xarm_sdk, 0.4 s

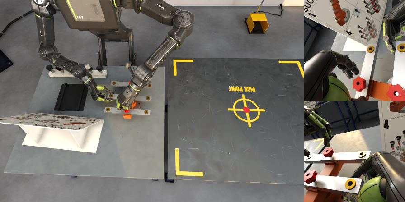R 431 107 81, 2 84 -54, 100 -3 -1, 13, tips 16 26 124, 17 65 125, 6 45 63, -10 43 56, -22 42 51. L 501 217 142, 1 0 -100, -61 80 -1, 44, tips 15 -17 124, 23 -76 125, 6 -76 125, -10 -40 66, -22 -39 59. Base. Camera 897 385 965, -45 -4 -89, -5 100 -3
right.set_servo_cartesian([431.2, 107.4, 80.7, -179.3, -57.2, 88.0])
right.set_gripper_position(119)
right.move_thumb(16.3, 26.3, 123.6)
right.move_index(16.7, 64.6, 124.9)
right.move_middle(6.4, 45.0, 62.5)
right.move_ring(-10.5, 43.0, 55.6)
right.move_little(-21.8, 41.5, 51.2)
left.set_servo_cartesian([501.4, 216.6, 141.7, -179.6, 0.2, -142.7])
left.set_gripper_position(387)
left.move_thumb(15.2, -17.0, 123.9)
left.move_index(23.3, -75.6, 125.2)
left.move_middle(5.9, -76.0, 124.6)
left.move_ring(-10.2, -40.0, 66.3)
left.move_little(-21.7, -39.4, 59.4)
base.move(0.0, 0.0, 0.0)

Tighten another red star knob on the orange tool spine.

right.set_servo_cartesian([431.0, 107.2, 81.0, -179.2, -57.2, 87.9])
right.set_gripper_position(2)
right.move_thumb(20.1, 60.3, 109.7)
right.move_index(20.9, 32.5, 109.9)
right.move_middle(6.3, 45.0, 62.4)
right.move_ring(-10.7, 43.3, 55.2)
right.move_little(-20.9, 40.6, 51.9)
left.set_servo_cartesian([519.0, 216.1, 141.2, -179.6, 0.6, -139.2])
left.set_gripper_position(386)
left.move_thumb(15.0, -17.2, 123.9)
left.move_index(23.1, -75.3, 125.2)
left.move_middle(5.9, -76.1, 124.6)
left.move_ring(-10.3, -40.1, 66.0)
left.move_little(-21.4, -39.4, 59.5)
base.move(0.0, 0.1, 0.0)
